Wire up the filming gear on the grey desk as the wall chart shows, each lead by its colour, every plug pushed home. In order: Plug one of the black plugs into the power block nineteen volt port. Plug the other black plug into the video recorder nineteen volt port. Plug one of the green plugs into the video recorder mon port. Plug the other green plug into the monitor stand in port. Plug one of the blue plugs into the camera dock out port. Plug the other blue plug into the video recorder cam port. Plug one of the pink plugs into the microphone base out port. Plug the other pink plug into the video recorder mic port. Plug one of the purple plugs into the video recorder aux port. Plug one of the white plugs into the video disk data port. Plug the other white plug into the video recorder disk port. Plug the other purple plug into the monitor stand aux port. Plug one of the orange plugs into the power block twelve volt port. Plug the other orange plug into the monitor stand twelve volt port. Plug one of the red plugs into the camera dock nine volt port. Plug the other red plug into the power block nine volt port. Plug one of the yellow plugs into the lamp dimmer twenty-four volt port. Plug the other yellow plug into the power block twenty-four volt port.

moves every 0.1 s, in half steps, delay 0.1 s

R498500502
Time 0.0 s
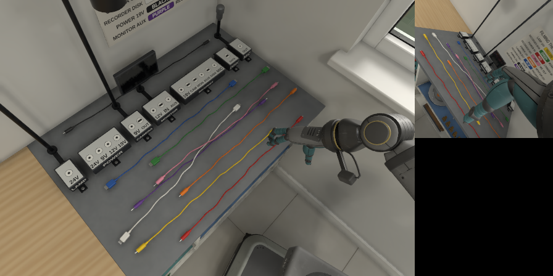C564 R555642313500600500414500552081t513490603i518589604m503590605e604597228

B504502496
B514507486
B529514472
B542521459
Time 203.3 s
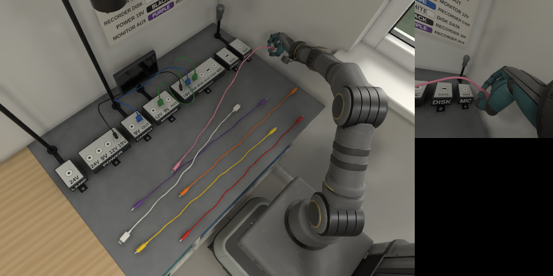C564 R563678433448580529494463593001t515529590i515547592m505538553e584614327

R484504523500528546500
R484502523500528546500
R482502523500528546500
R480502525500528546500
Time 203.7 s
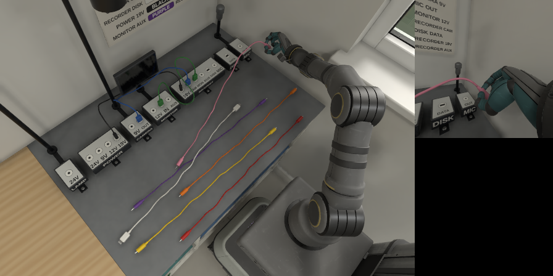C564 R560679437435566538517464592001t515529590i515547592m505538553e585617329

R478504524500530546500
R478506526500530546500
R478506528500530546500
R476508530500530546500
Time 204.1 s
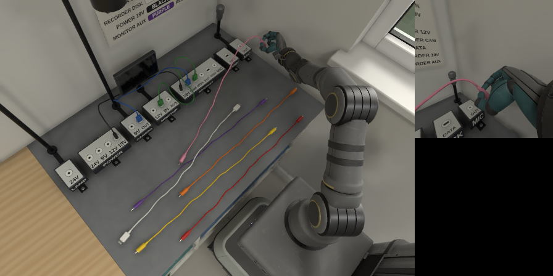C564 R557678441427549548538470587001t515529590i515547592m505538553e584619331

R471508534500530546500
R467512538501530544500
R461516541499530544500
R456526549499530544500
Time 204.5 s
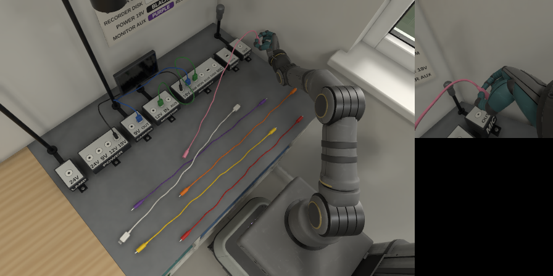C564 R553679446426531560557481580001t515529590i515547592m505538553e580624335

R452538552499528542500
R452552550500520530500
R456560545501512518500
R465558533
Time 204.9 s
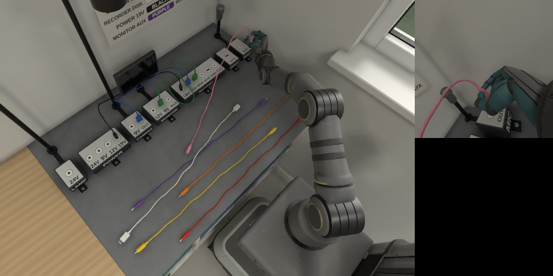C564 R546684454430517569569494572001t515529590i515547592m505538553e575634340

R476548524
R485530513
R494516506
hold
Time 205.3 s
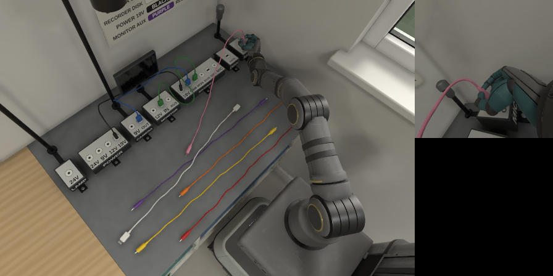C564 R542691458430515570570496571001t515529590i515547592m505538553e572645343

hold
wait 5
R500504506501502508500i505479482
R499512512505502514500
R501518516506502521500
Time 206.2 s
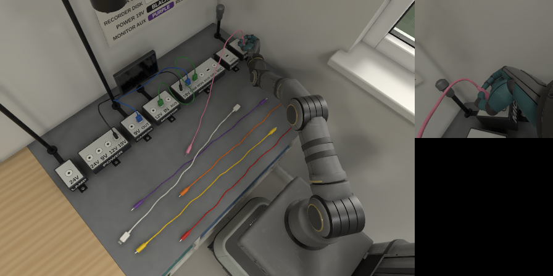C564 R542692458430515570570496571001t515529590i515547592m505538553e572646343

R501520518508502523500
R503518516
R501516514
R499512512
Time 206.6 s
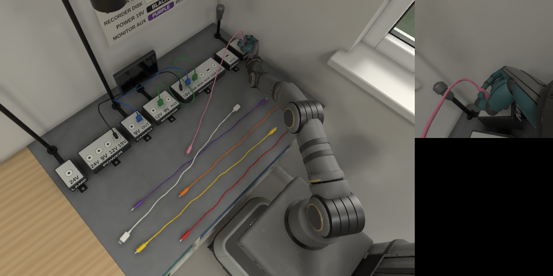C564 R542694461430505571571501570001t515529590i516547592m505538553e572654344

R499510512
R499506510
R499506508
R500506504
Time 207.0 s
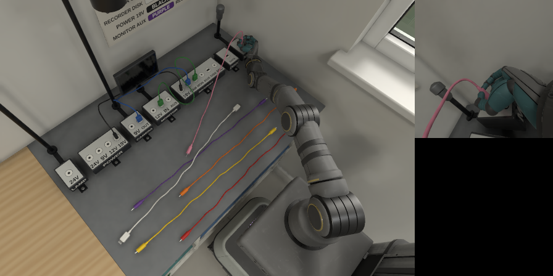C564 R542696463430503571572501570001t515529590i516547592m505538553e572659345

R498506498
R498510496
R498512494
hold
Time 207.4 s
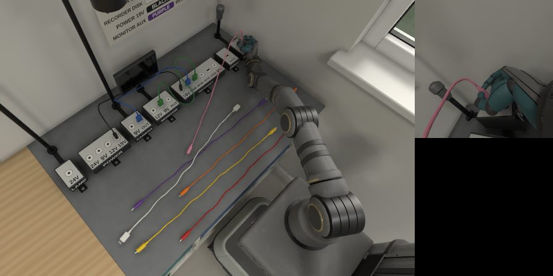C564 R542697463430503571572501570001t516529590i516547592m505538553e572660344

R500506498
hold
hold
R500514498494500498500
R500522498491500493500
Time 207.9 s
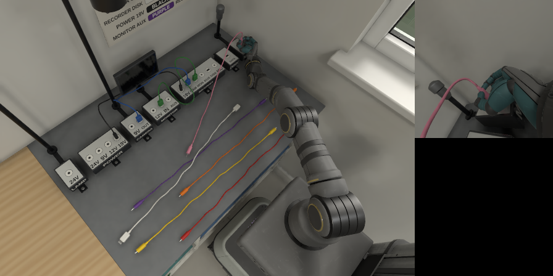C564 R542697463430503572572501570001t516529590i516547592m505538553e572661344

R498528498487498489500
R498528498485498487500
hold
R498524498491500493500
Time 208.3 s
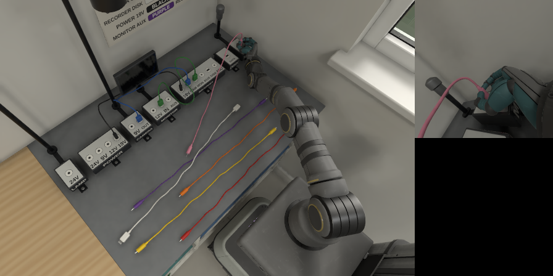C564 R542699463430509571571501570001t516529590i516547592m505538553e572660344

hold
R498514498
hold
hold
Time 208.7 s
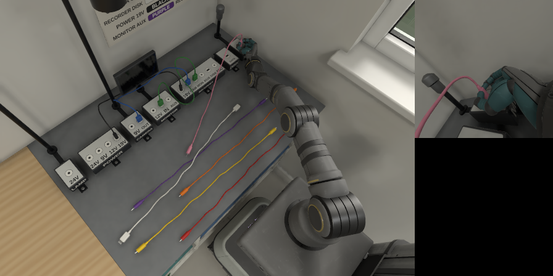C564 R542700463430513571571501570001t517529590i516547592m505538553e571659344

hold
R500508498t501516491i504482487
R500500500t500506497i501493496
R500496500t500499500i500501500
R500492500t500499500
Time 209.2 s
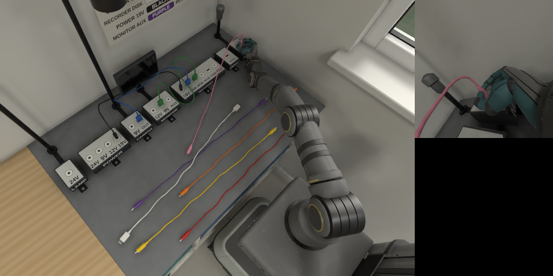C564 R542700463430513571571501570001t516529590i516547592m505538553e571659344

R498484500t500498500i500502500
R500476500t501498500i500502500
R500478500t501498500
R500484500i500501500
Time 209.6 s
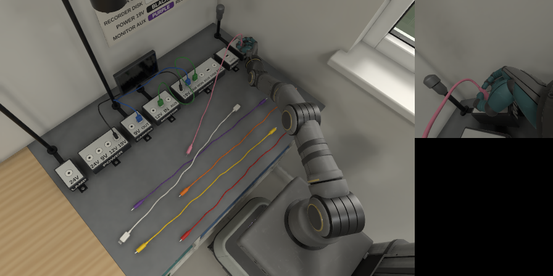C564 R542698463430514570571502570005t517526590i516550592m505538553e572656344

Rt499501500i499502499m500499504
Rm500498506
Rt498501500m500498506
Rm500500505
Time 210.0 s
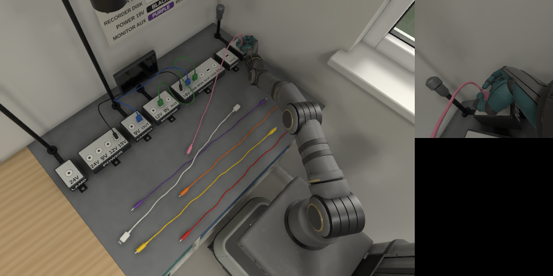C564 R542697463430514570571502570005t516526590i515552591m505536557e572655344

Rm500501504
hold
Rm500500502
hold
hold
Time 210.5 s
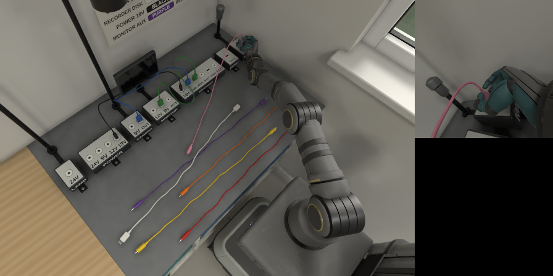C564 R542697463430514571571502570005t515527590i515553591m505536562e572655344

R513494489t499495501i499504500
R526484476
R541464461
R548442450
R549414440
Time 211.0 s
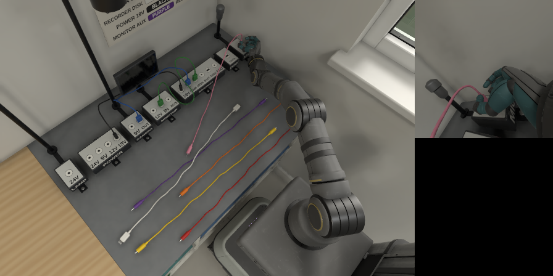C564 R545695460431514571571502570011t514522591i514556592m505536562e573649344

R542396431500498498500
R517398413504490496500
R488418395507480492500
R457448380511472491500
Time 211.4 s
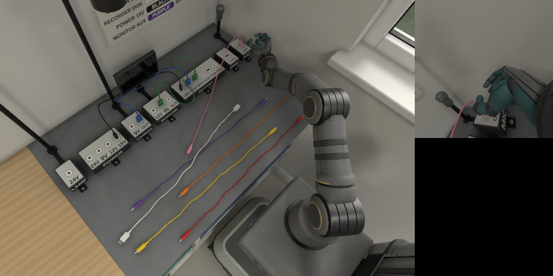C564 R551682450430514570571501570012t514522591i514557592m505536562e578630338

R436472375513464489500
R424490376515458485500
R421498379517454483500
R426502390518452481500
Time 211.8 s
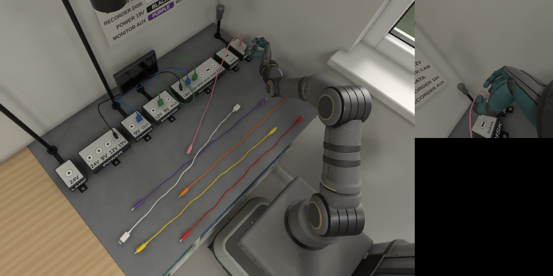C564 R543676432421514560559493580012t514522591i514557592m505536562e579618330

R430504398518452479500
R437504407518452479500
R441504413518452477500
R444504419518452475500
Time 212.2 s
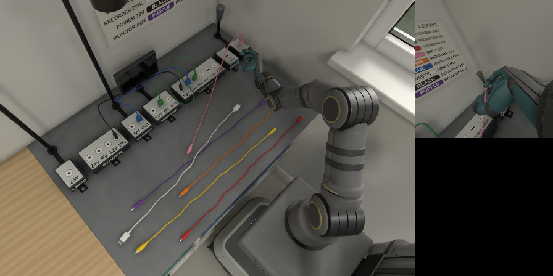C564 R532676416411518541538481591012t514522591i514557592m505536562e579614327

R446502425516452473500
R447502430516452473500
R451502432516452473500
R453500432516454471500
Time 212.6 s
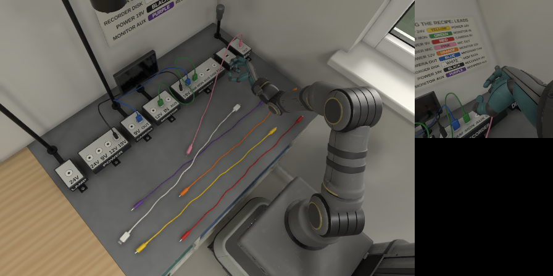C564 R524677403406528521512469594012t514522591i514557592m505536562e579612324

R453500432514454471500
R451500434514456469500
R451500434512456469500
R451500434511458467500
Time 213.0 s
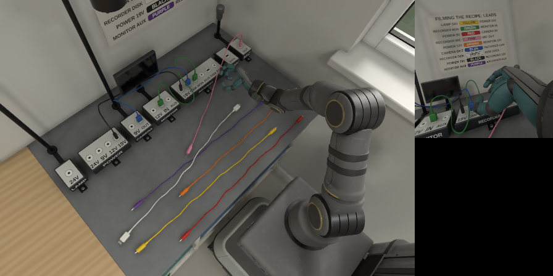C564 R516677393409541501485462591012t514522591i514557592m505536562e578610322

R449498432511458467500
R449500430509458467500
R446500427509458467500
R444500425507458464500
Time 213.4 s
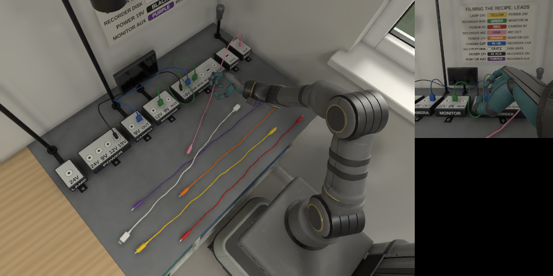C564 R509678382419556485459462583012t514522591i514557592m505536562e576607318

R442500421507458464500
R438500417505458462500
R435502411503458464500
R427502402501460464500
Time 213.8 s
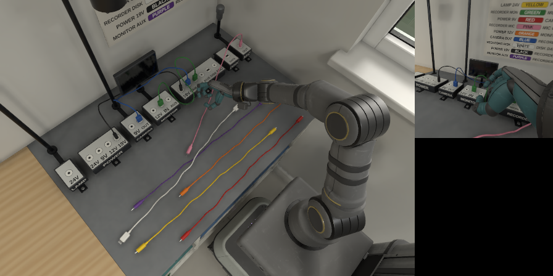C564 R501679370435570471436470570012t514522591i514557592m505536562e573604313

R420502393499460464500
R415504383499464466500
R413504379497466468500
R415504379496472472500
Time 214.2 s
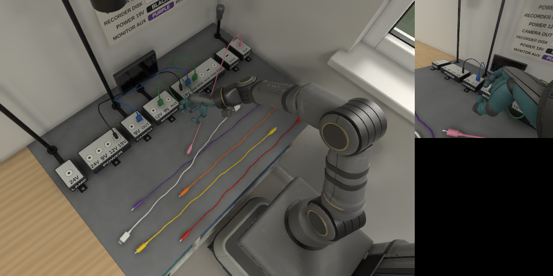C564 R490679354457581459418484555012t514522591i514557592m505536562e569603308

R421504385496476478500
R432504400497480482500
R444502419497486488500
R464502447499490492500
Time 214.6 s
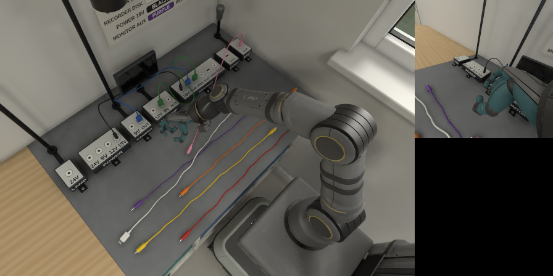C564 R478680336474584453410496543012t514522591i514557592m505536562e564603304

R480500470
hold
hold
hold
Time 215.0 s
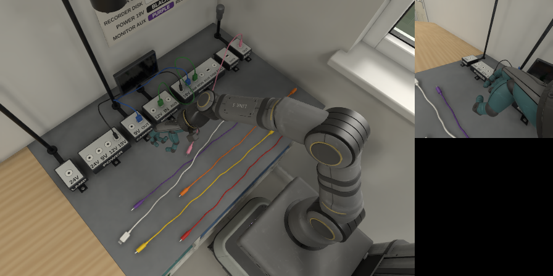C564 R473681330479585452408500539012t514522591i514557592m505536562e562603303

hold
B500499500
B500491500
B500476500
B500460500
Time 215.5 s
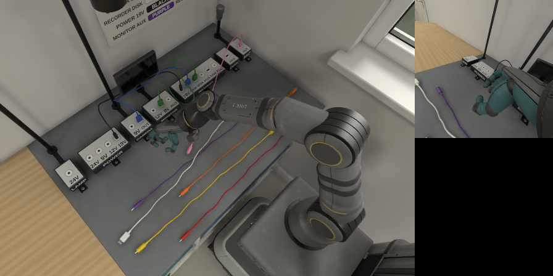C564 R473681330479585452408500539012t514522591i514557592m505536562e562603304

B500448500
B500444500
B500447500
R498500500 B500457500
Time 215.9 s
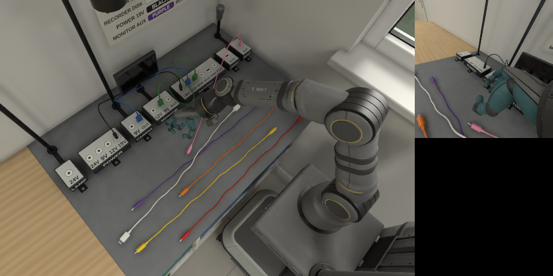C564 R487681343479585451408500539012t514522591i514557592m505536562e575603317

B500472500
hold
hold
hold
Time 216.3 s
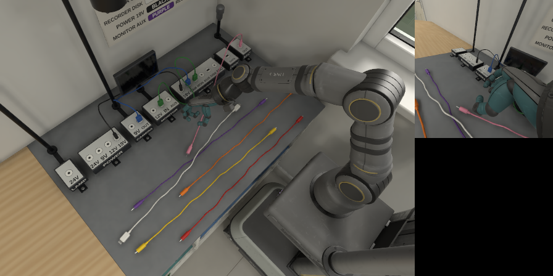C564 R496681352479585451408500539012t514522591i514557592m505536562e584603325

hold
hold
R502514502
R502530502
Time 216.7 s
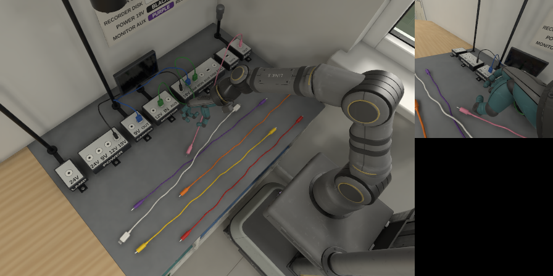C564 R496681351479585451408500539012t514522591i514557592m505536562e584603325

R504554504
R506572506
R506580506
R506580506
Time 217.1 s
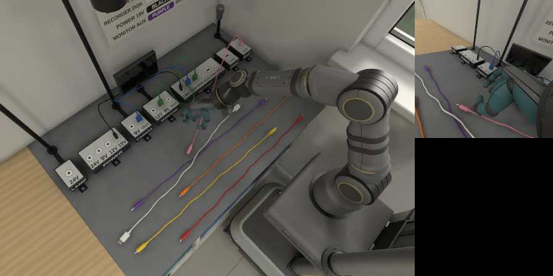C564 R496687352479585451408500539012t514522591i514557592m505536562e582605328

R506568504
R506554504
R504534502
hold
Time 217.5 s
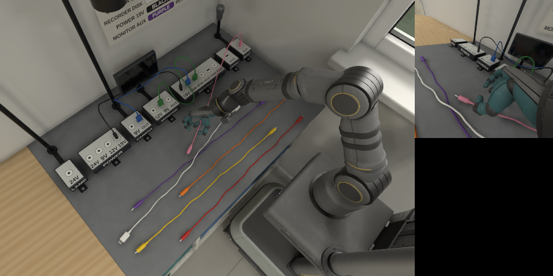C564 R497698353479585451408500539012t514522591i514557592m505536562e580609333

hold
hold
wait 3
R496508494
R493518485
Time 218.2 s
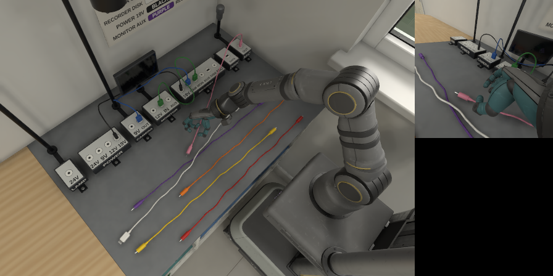C564 R497700353479585451408500539012t514522591i514557592m505536562e579610334

R490532475498498500500
R486540471498496500500
R486546469
R486548471500496500500
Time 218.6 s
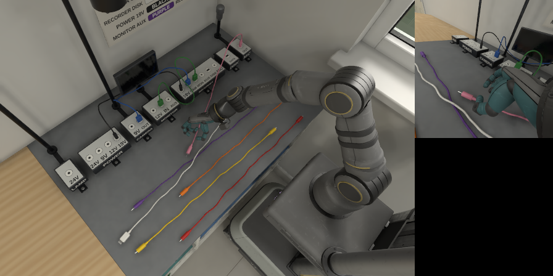C564 R496704350480585451408500538012t514522591i514557592m505536562e578611335

R490544475
R493538481
R497530488
R498524494
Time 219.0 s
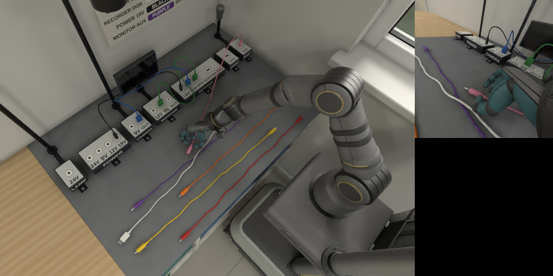C564 R494711346481585450407500537012t514522591i514557592m505536562e575615337

hold
R500508500
hold
hold
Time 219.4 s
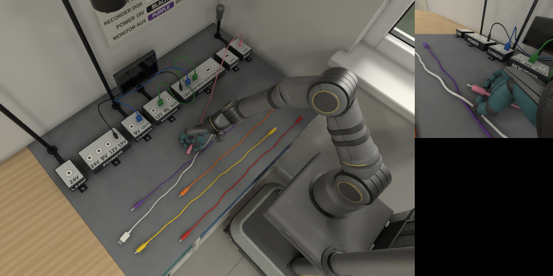C564 R493714345481585450407500537012t514522591i514557592m505536562e574617338

hold
Rt501503500i501497500
Rt501505500i501495500
hold
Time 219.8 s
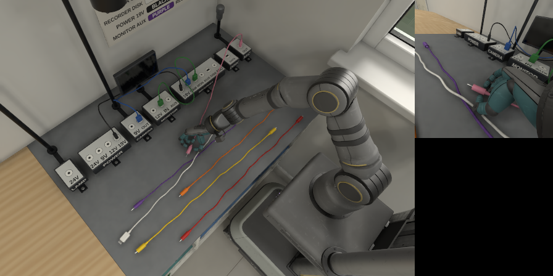C564 R493714345481585451407500537012t514522591i514556592m505536562e574617339

Ri500495500
Ri500495500
Rt500502499i500495500
Ri501495500
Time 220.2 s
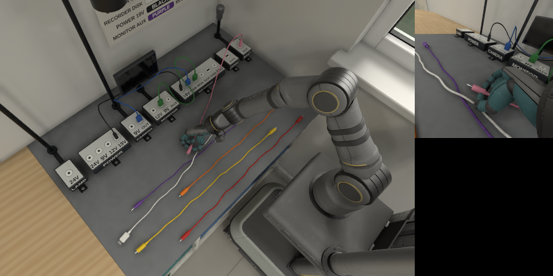C564 R493714345481585450407500537004t515526591i515551592m505536562e574617339

Rt500499499i500499499
Rt500502499i501496498m500500499
Rt500504498i501495497m500500497
hold
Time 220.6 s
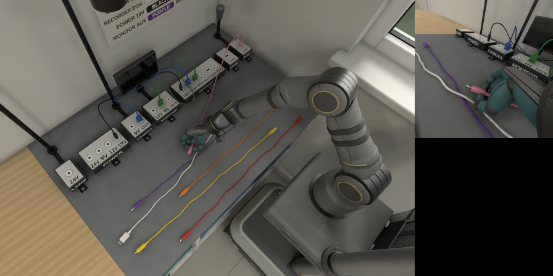C564 R493714345481585451407500537004t515526590i515548592m505536562e574617339

R500494502m500500497
R500486502m500500497
R500472502
R502458500m500500497
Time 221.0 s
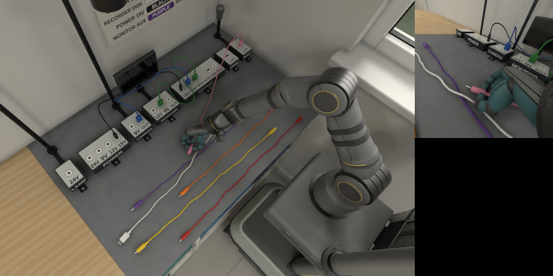C564 R493714345481585450407500537002t515527590i516547591m505536558e574616338

R502432500
R502412502
R500404502m500501499
R500412500
